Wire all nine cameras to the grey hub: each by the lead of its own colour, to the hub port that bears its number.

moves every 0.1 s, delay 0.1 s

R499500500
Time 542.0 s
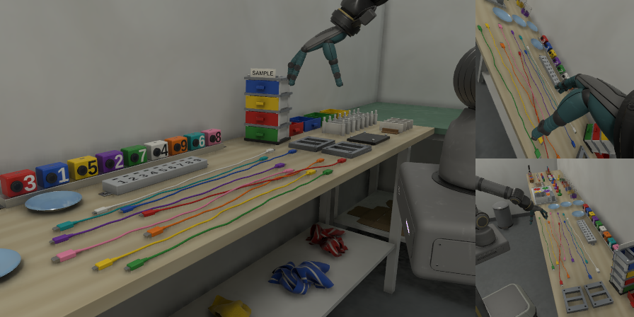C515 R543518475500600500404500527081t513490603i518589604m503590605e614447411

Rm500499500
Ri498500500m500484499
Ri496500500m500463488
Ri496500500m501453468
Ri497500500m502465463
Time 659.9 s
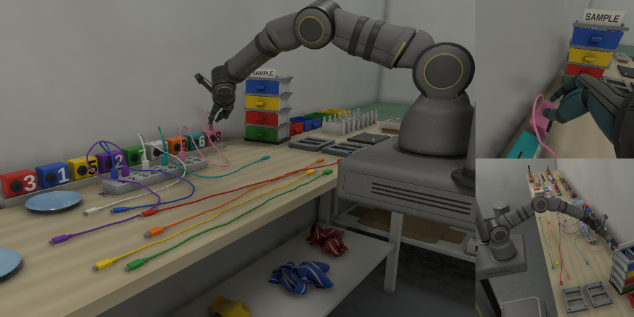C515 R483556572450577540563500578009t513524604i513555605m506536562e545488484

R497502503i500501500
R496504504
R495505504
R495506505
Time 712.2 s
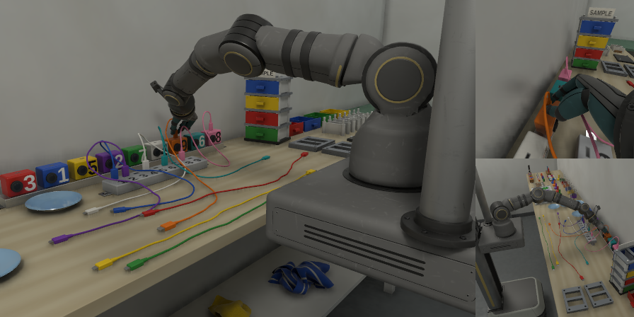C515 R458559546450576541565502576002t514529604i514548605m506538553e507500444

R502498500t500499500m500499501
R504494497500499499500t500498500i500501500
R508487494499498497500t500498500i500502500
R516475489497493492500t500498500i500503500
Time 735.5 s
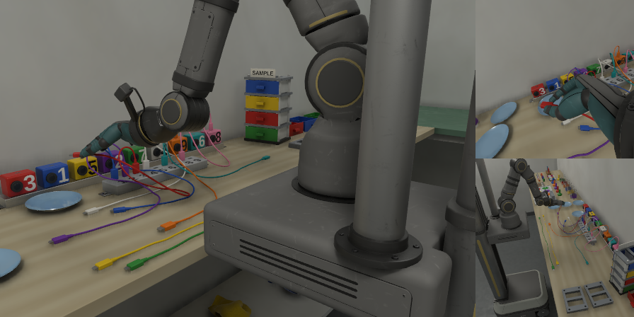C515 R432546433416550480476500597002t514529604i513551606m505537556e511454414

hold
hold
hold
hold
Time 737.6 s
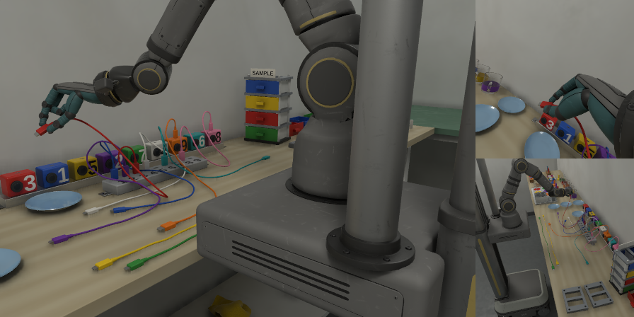C515 R415535440443580482421452538002t514529604i513551606m505537556e511454418

R474498517529474493500t501507498i501493497m500500499
R474500517529475493500t500508498i501492497
R474503517530475494500t500509497i501492497m500501498
R475506516530474494500t500511497i501491497
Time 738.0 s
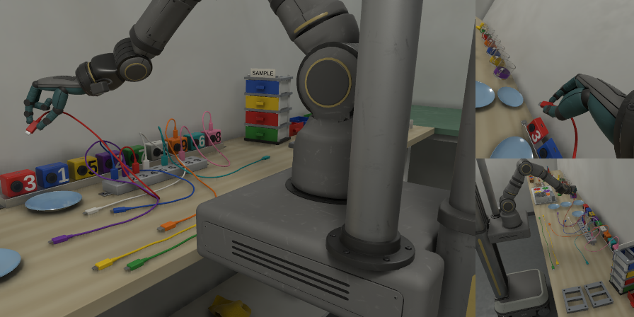C515 R406534445453588493412453499002t515529604i513550605m505537555e507458422

R476510515530474494500m500501498
R478514514529474493500
R480517514529475493500i502490497m500500499
R482521513529475493500
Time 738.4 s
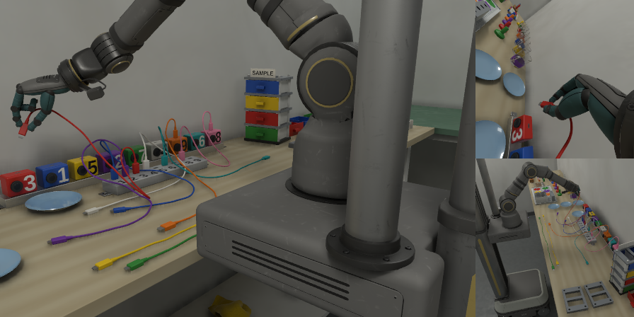C515 R399537450458590509415465462002t514529605i513550605m505538553e499465425

R484523512529475493500
R485527511526477494500
R485529511522480495500
R485529511516486496500
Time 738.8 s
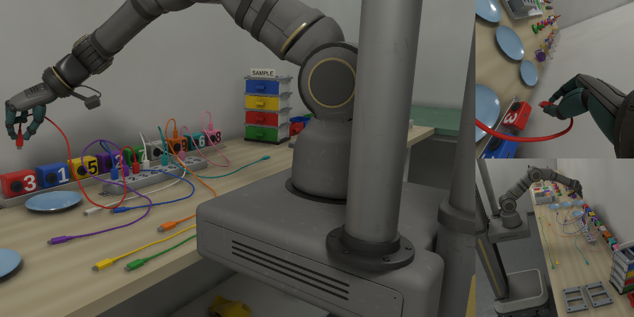C515 R393544455460588526427487433002t514530605i514550605m506538553e491473426

R487527511510491498500
R490521509
R493515506503498500500t500508497i501491497
R496509504t500505498i500494498
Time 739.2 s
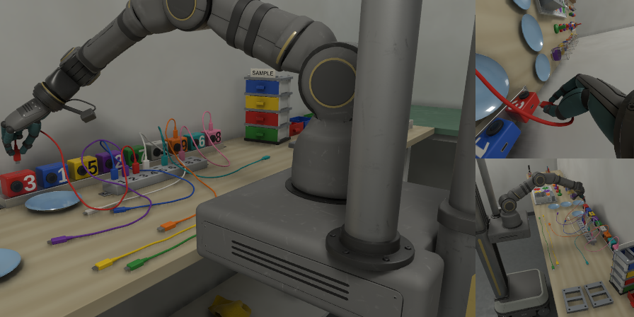C515 R389552458459585533436499423002t514530605i514550605m506538553e486483427

Rt500504499i500496499m500499501
Rt499505499m500499502
Rm500499503
hold
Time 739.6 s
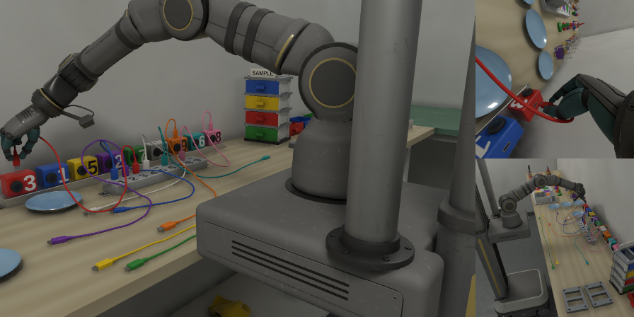C515 R388555459459585534437500423003t514529605i513551605m506537554e485486428

hold
R500500502499498498500t500506498i501494498
R499501502498497497500
R498503503498496496500
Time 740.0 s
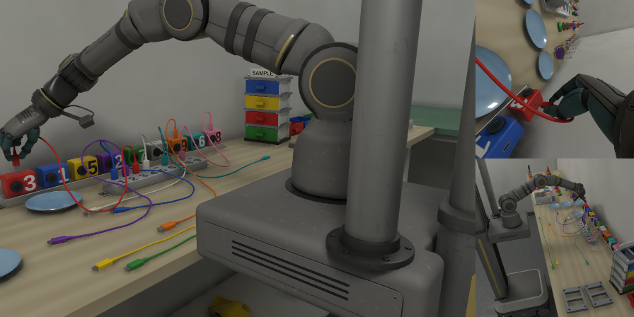C515 R388555459459585534437500422002t514529605i513551605m506537556e485486428

R498503502499496496500
R499504502499497497500
R500503501
R501503501
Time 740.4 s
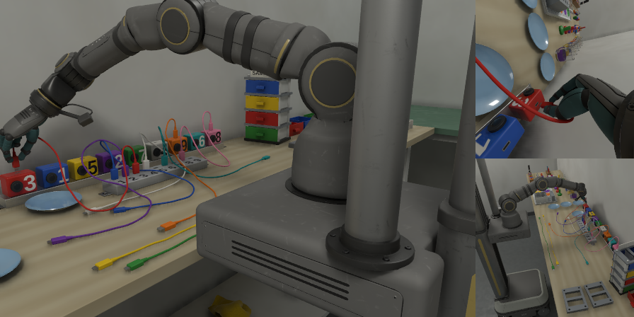C515 R387556459461587531440502420002t514529604i513551605m506537556e483491429

R501503501
R501504500
R500504501
R501503501
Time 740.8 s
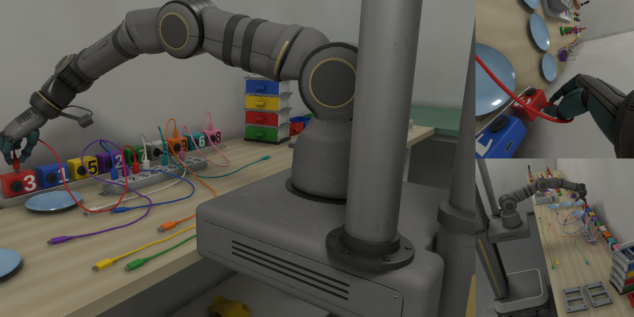C515 R387557460462587530441502420002t514529604i513551605m506537556e483492429

R501503502499501501500
R501502503499502501500t500508498i501493498m500500499
R501502502498502501500t500509497i501491497m500501498
R501502500498502501500t501510497i502490497
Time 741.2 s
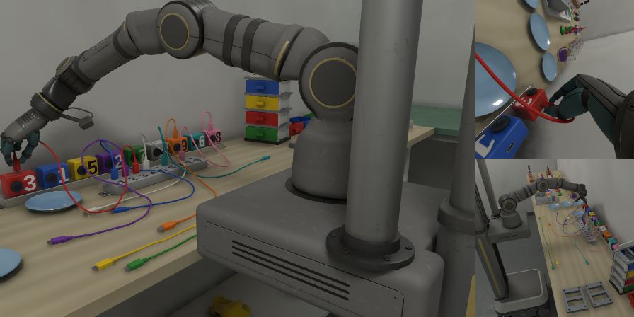C515 R387558460461587530440501420002t513530604i513551605m506537556e483493429

R500502498498502501500t501511496i502489496m500501498
R500502497t501512496i502487496
R500503498499502501500t501513496
R500503501
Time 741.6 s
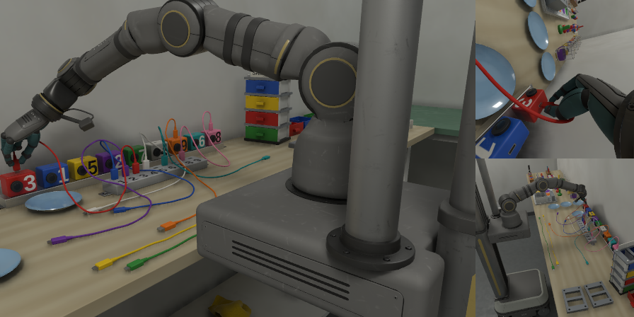C515 R387558459461587529438499421002t512530604i513551605m506538553e483492429

R500503504499502501500
hold
R500503503498501501500
hold
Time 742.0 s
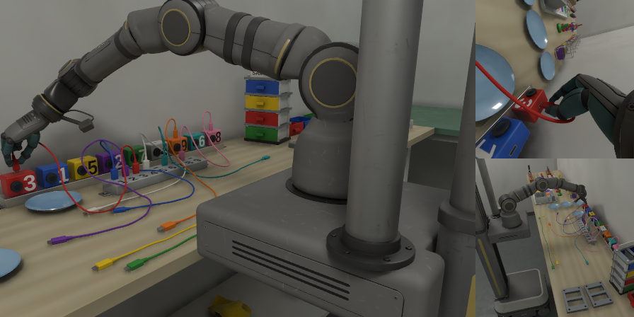C515 R387558460460587529437498422001t511531604i513551606m506538553e483491430

R501503501
hold
hold
hold
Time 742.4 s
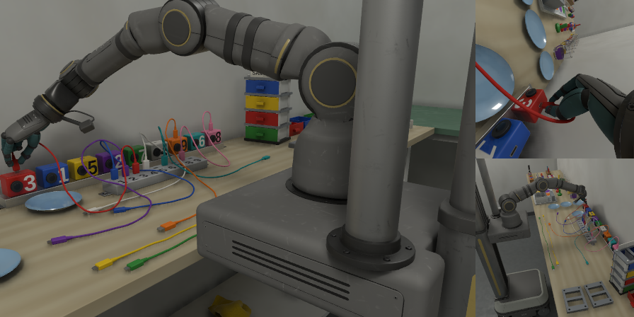C515 R387558460460587528437496423001t511531604i513551606m506538553e484492430

R502503500500502500500t503514495i503485494
R504503500499503500500t503515495i503483494
Rt503516494
R503504501498503501500
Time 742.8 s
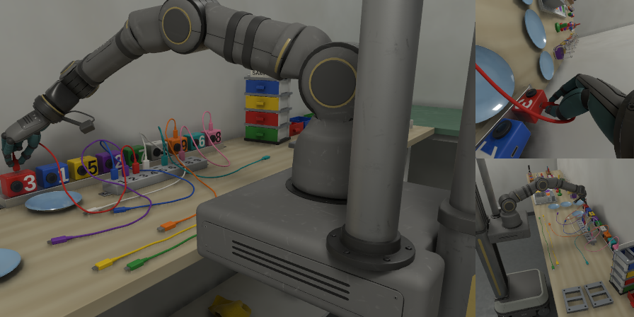C515 R388558459460587529436496424001t511531604i513551606m506538553e484490430

R501504503498503501500i503483493
R498504504
R498504504499502500500
R499504504499502500500
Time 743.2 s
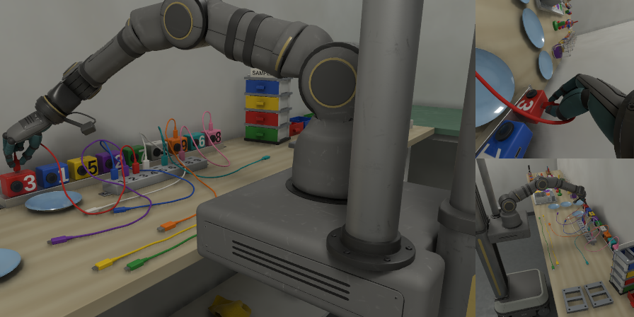C515 R388558459460587528434493425001t511531604i515551606m506538553e484489430

R502504501499502500500
R504505500499502501500
R504505499499502501500
R503505501498502501500
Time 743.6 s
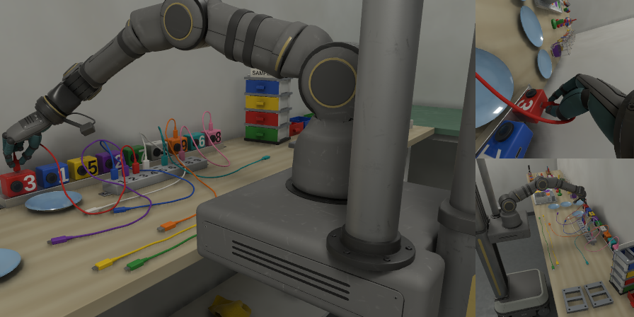C515 R388558460460587528433492427000t511531604i515551605m506538553e484489430

R500505502
R498505504498502501500
hold
R499506503498502501500
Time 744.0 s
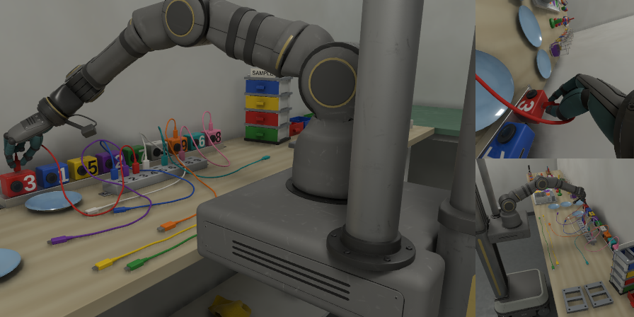C515 R388559460459587527431490428000t511531604i515551605m506538553e485489430

R501506502
R502506501
R502506501499501500500
hold
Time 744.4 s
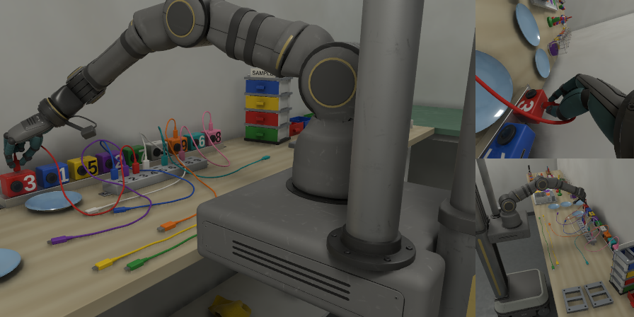C515 R388559460458587527430488429000t510532604i515551605m506538553e485489431

hold
hold
R500502501
R500500501500500500500t504510497i500488496m500499502
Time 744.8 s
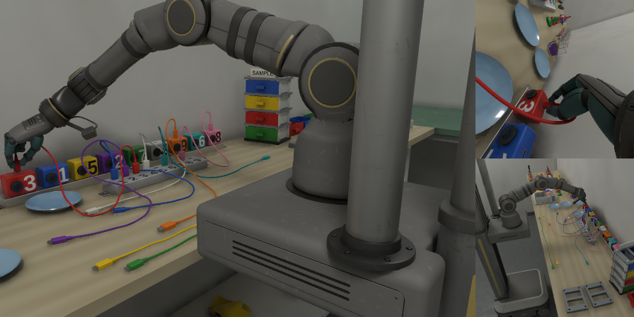C515 R388559460458587526430487430000t510532604i515551605m506538553e485488431

R500499501t503500499i499496498m500499506
R500499501t503494501i499503500
R499499500503497498500t503493500i499504500
R498498500506495496500i499504500m500500502
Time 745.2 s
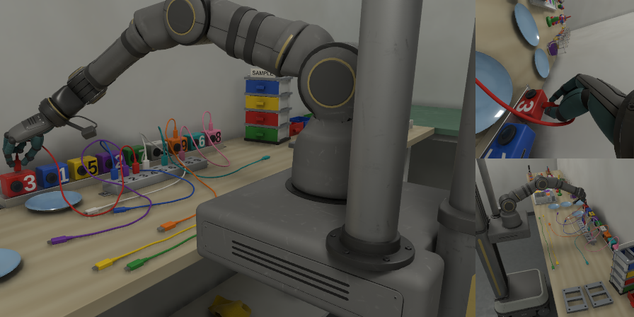C515 R388559460458587526430487430005t512527604i514552605m506537558e485488431

R497497500508493494500m500500502
R497496500509492494500t500499500i500501500
R497497500507494495500m500500502
Ri500499500
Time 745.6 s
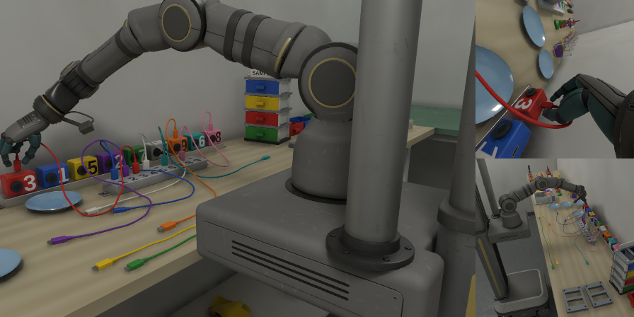C515 R387558460461587530435497424010t513523604i513555605m506537560e484490429

Rt500501500
Rm500500501
hold
hold
R502499501t499504500i500496500
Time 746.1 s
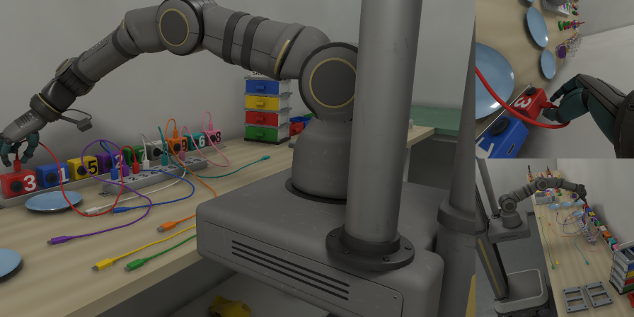C515 R387558460462587532436500423009t513524604i513554605m506537562e483491428

R503499501
Rt500504500i500496500
R502500501t500504500i500495500
Rt501504499i501496499
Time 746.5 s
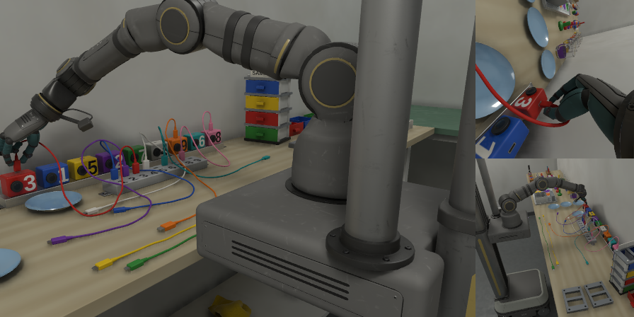C515 R387558460462587532436500423004t512527604i513551605m506537562e483490428

R501501501t502516495i503484494m500500498
R500502501t503526488i505474487m500500497
R500503501t503529486i505472485
R499505501i505472485m500500497
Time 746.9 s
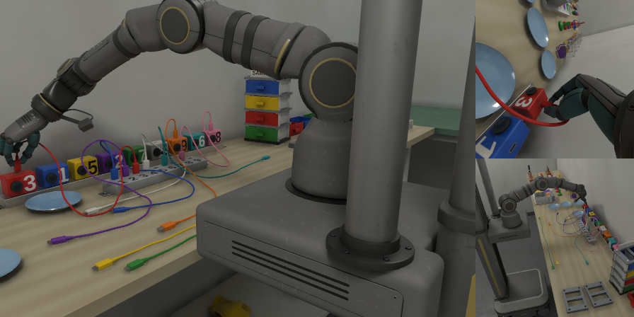C515 R387558460462587532436500423001t513529604i514549605m506537560e483491429

R498506502
R498507502m500500497
R498507503
hold
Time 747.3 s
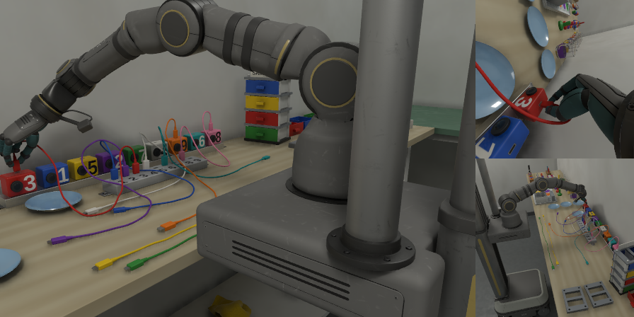C515 R386558460461587532436500423000t511531604i514549605m506537557e483492429

Rm500500498
R503506501
R505506499
R506506499m500500498
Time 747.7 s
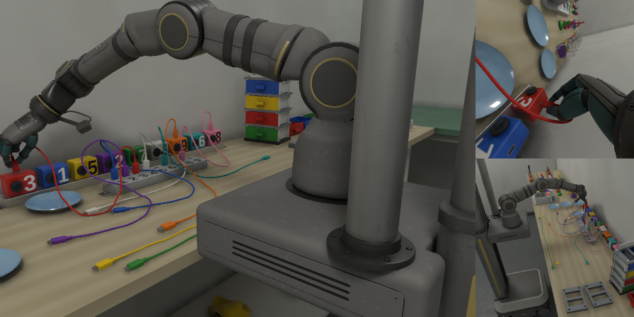C515 R386559460461586532436500423000t509531603i514550606m506537555e483493429

R504506500
R500506503
R497506505
R497507506
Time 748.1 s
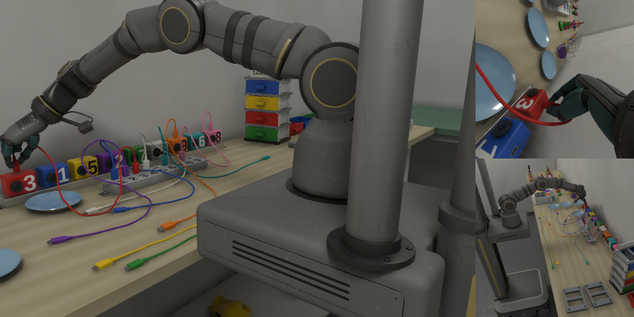C515 R387559459461586532436500423000t509531603i513550606m506537553e483491428

R499507505
R503507502
R505507500
hold
